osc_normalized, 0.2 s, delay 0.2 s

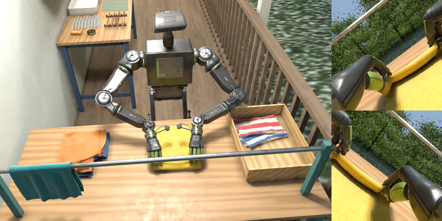R 601 -92 847, 62 11 -77, 76 13 63, 0, tips 16 39 125, 22 55 127, 1 53 126, -13 47 121, -28 49 109. L 598 81 850, 61 -13 -78, -77 13 -62, 0, tips 14 -50 120, 23 -59 126, 4 -60 126, -13 -52 121, -27 -53 109. Base. Camera 1617 -79 2119, -75 2 -66, 6 100 -3

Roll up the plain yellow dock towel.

[-0.043, 0.002, -0.023, -0.003, 0.032, -0.001, 1.00, 0.000, 0.000, 0.000, 0.000, 0.000, 0.000, 0.000, 0.000, 0.000, 0.000, 0.000, 0.000, 0.000, 0.000, 0.000, -0.044, 0.000, -0.030, 0.004, 0.015, -0.001, 1.00, 0.000, 0.000, 0.000, 0.000, 0.000, 0.000, 0.000, 0.000, 0.000, 0.000, 0.000, 0.000, 0.000, 0.000, 0.000, 0.000, 0.000, 0.000]
